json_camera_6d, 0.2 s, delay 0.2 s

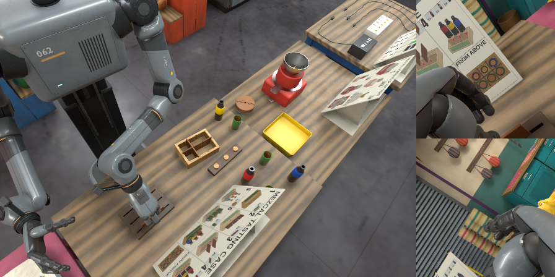R -388 283 684, 100 -5 -3, 3 86 -51, 96, tips 17 -13 122, 29 106 123, 6 107 125, -18 107 121. L -205 259 845, -4 56 83, -69 -61 38, 20, tips 17 -29 123, 25 -65 125, 6 -65 124, -13 -40 67. Camera 979, 8 -51 -86
{"right": {"position": [-0.388, 0.283, 0.684], "rotation": [-0.056, -0.512, -0.857, 0.030, 0.857, -0.514], "gripper": 0.096, "thumb": [0.017, -0.013, 0.122], "index": [0.029, 0.106, 0.123], "middle": [0.006, 0.107, 0.125], "ring": [-0.018, 0.107, 0.121]}, "left": {"position": [-0.205, 0.259, 0.845], "rotation": [-0.721, 0.558, -0.411, -0.692, -0.612, 0.384], "gripper": 0.020, "thumb": [0.017, -0.029, 0.123], "index": [0.025, -0.065, 0.125], "middle": [0.006, -0.065, 0.124], "ring": [-0.013, -0.040, 0.067]}}

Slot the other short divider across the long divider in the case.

{"right": {"position": [-0.387, 0.283, 0.684], "rotation": [-0.056, -0.512, -0.857, 0.033, 0.857, -0.514], "gripper": 0.096, "thumb": [0.017, -0.013, 0.122], "index": [0.029, 0.106, 0.124], "middle": [0.006, 0.107, 0.125], "ring": [-0.018, 0.107, 0.121]}, "left": {"position": [-0.207, 0.261, 0.843], "rotation": [-0.732, 0.544, -0.411, -0.680, -0.621, 0.389], "gripper": 0.020, "thumb": [0.017, -0.028, 0.123], "index": [0.025, -0.066, 0.124], "middle": [0.006, -0.064, 0.124], "ring": [-0.013, -0.040, 0.067]}}
